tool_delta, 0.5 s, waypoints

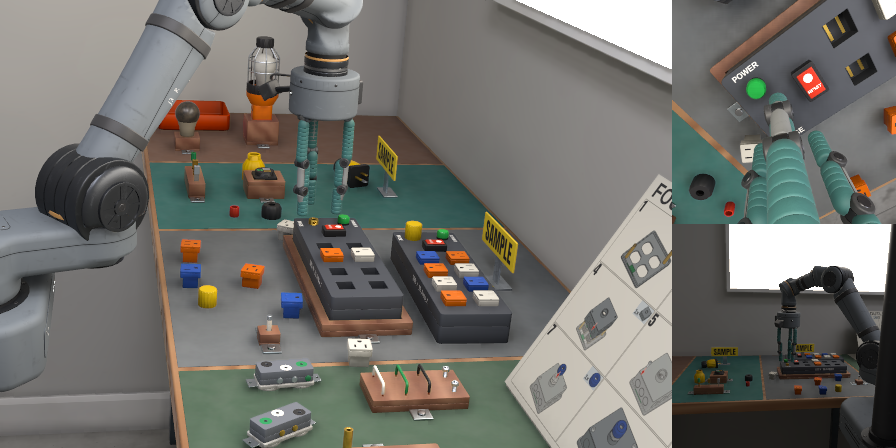R 9 519 1501, 0 100 0, 33 0 -94, 45. Base. Camera 1425, 3 34 94, 100 -7 0

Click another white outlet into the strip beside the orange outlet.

R480432533500500493504 B500499500
